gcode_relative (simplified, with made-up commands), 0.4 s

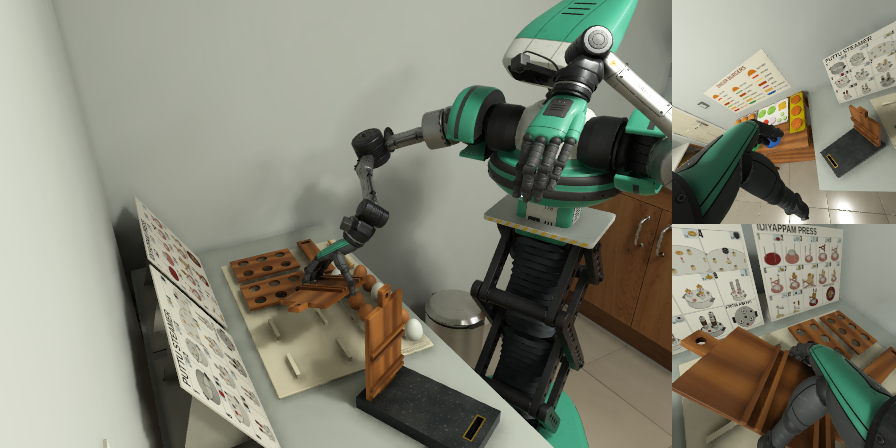R 493 -333 127, 37 22 -90, 25 -96 -13, 96, tips 15 -21 118, 21 114 119, 4 114 121, -12 114 118, -28 107 100. L 456 125 512, 0 0 -100, -100 0 0, 96, tips 15 12 123, 21 -106 124, 4 -106 125, -13 -107 122, -28 -104 102. Base. Camera 1245 402 829, -66 -61 -44, -66 75 -4

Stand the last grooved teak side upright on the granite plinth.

T1 G91 G1 X-16.4 Y38.5 Z16.6 A4.7 B-6.3 C14.5 S96.0
T1 M100 (thumb) -0.1 -1.4 0.0
T1 M100 (ring) 0.0 -1.7 0.2
